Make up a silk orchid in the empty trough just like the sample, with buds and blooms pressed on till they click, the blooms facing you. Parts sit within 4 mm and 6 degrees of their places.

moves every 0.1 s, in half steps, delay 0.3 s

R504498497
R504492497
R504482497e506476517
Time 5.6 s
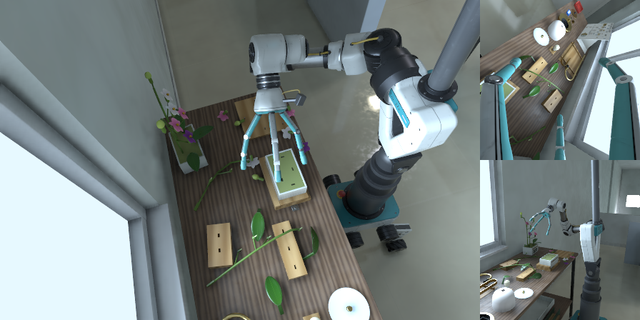C561 R506685343503565424416461463175t500404700i583548700m417548700e502706458

R506464499500500502500e512452525
R506448499e516432528
R506434499e516422524
R504436497e515426520
R502440498e515434518
R502446498e514440516
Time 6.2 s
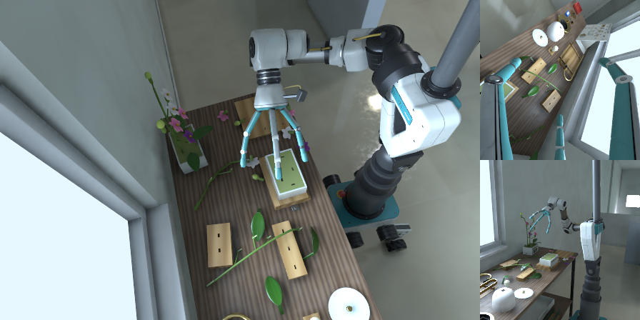C561 R506680343503565424416460463175t500404700i583548700m417548700e503699461

R502448498e514444514
R502448498e514444514
R502448498e514444514
R502444498e512440514
R502448498e512444512
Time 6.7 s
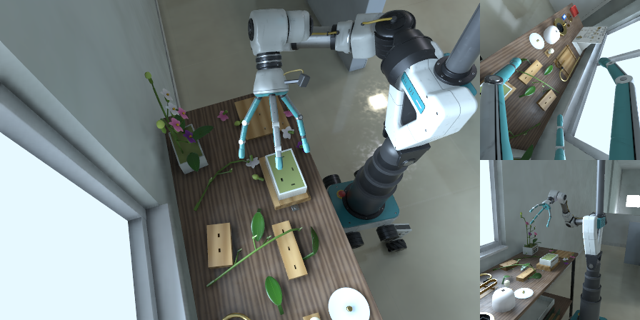C561 R506667343503565424416460463175t500404700i583548700m417548700e506684463

R502448498e510444513
R502454498e510448513
R502464498e512456514
R502478498e510472515
R502490498500500498500
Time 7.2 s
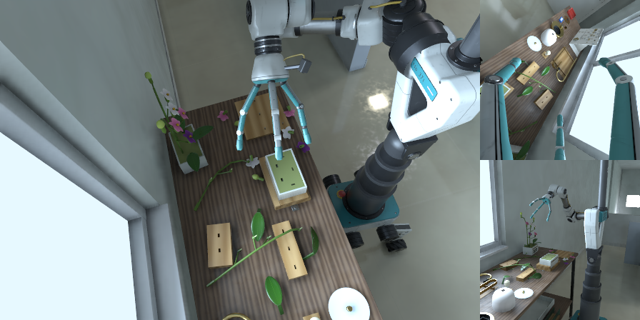C561 R506656343503565424416460463175t500404700i583548700m417548700e508671465

R502498498
hold
hold
hold
B499500500
